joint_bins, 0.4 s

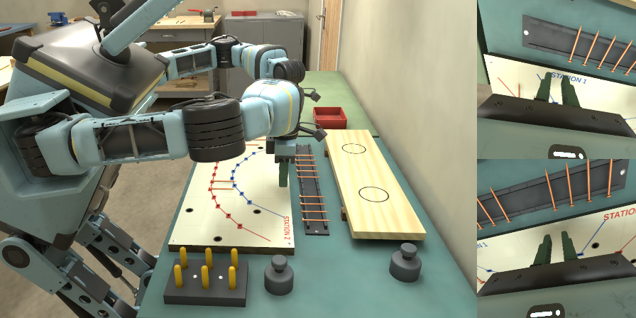R joints 131 13 -102 86 -78 81 -109, 523 -23 903, -1 0 -100, 0 -100 0, 21. L joints 126 43 -96 97 95 -88 54, 536 229 903, -1 1 -100, 0 -100 -1, 21. Torso joints 367. Base. Camera 492 -904 1406, -8 89 -45, 100 8 -2

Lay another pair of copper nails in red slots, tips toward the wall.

116 111 129 64 127 134 84 48 120 98 131 77 126 128 107 48 128 128 128 128
